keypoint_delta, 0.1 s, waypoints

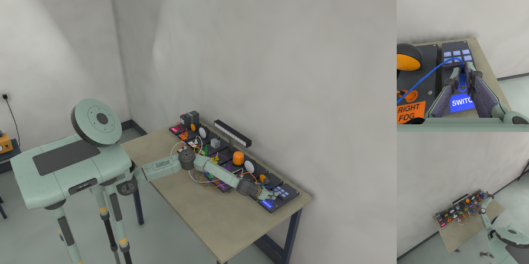R 401 1224 1226, 74 57 36, 43 1 -90, 12. Base. Camera 1301, -1 55 84, 100 1 0

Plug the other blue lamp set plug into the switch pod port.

R502504502505500489495500511 B501500500
